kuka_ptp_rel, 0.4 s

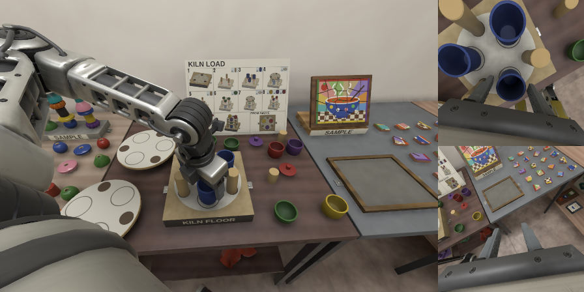R joints 148 104 -115 129 -87 83 12, 371 -367 292, 61 19 -77, 30 -95 0, 44. L joints 105 62 -117 140 -102 73 69, 314 203 101, 13 -3 -99, -17 -99 0, 71. Torso joints 372. Base. Head 32 43. Camera 111 44 471, 63 39 -68, 53 -85 0

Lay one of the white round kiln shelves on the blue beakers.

R: PTP_REL {A1 -3.12, A2 -4.65, A3 -2.19, A4 5.06, A5 -2.48, A6 -5.83, A7 9.31}
R: GRIP(31.8)
L: PTP_REL {A1 4.94, A2 3.97, A3 3.74, A4 -0.69, A5 7.98, A6 4.25, A7 -6.10}
